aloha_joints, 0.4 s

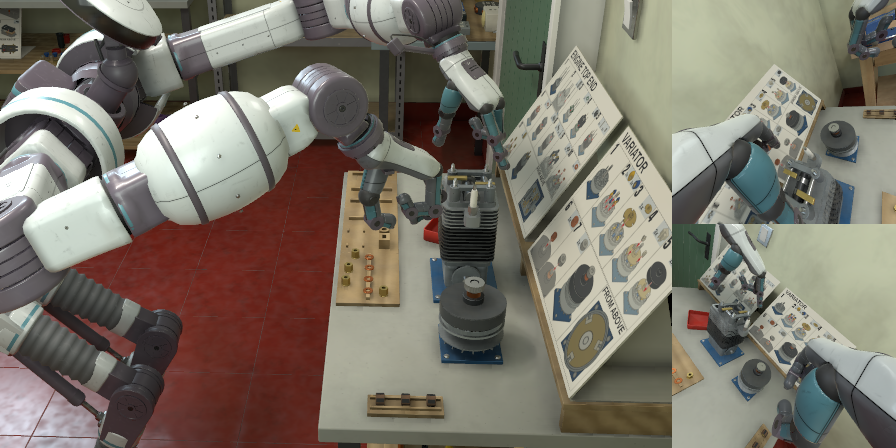R joints -14 105 72 101 99 -71 7, 719 -444 286, 0 0 -100, 94 34 0, 8, tips 24 38 133, 26 79 135, 8 54 93. L joints 142 17 -86 79 88 -68 24, 845 -144 276, 1 3 -100, -75 66 1, 85, tips 21 13 152, 22 -130 153, 8 -55 99. Torso joints 275. Base. Camera 686 -1513 896, -5 87 -49, 100 5 -1
[2.480, 0.291, -1.494, 1.375, 1.533, -1.195, 0.415, 0.72, 0.021, 0.013, 0.152, 0.022, -0.130, 0.153, 0.008, -0.055, 0.099, -0.253, 1.835, 1.260, 1.771, 1.734, -1.235, 0.129, 0.07, 0.024, 0.038, 0.133, 0.026, 0.079, 0.135, 0.008, 0.054, 0.093, 0.275, 0.000, 0.000, 0.000]

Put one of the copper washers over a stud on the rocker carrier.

[2.486, 0.333, -1.486, 1.421, 1.531, -1.208, 0.433, 0.61, 0.021, 0.003, 0.153, 0.021, -0.123, 0.154, 0.009, -0.054, 0.094, -0.263, 1.839, 1.254, 1.800, 1.751, -1.211, 0.107, 0.07, 0.024, 0.038, 0.133, 0.026, 0.078, 0.136, 0.009, 0.054, 0.093, 0.275, 0.000, 0.000, 0.000]
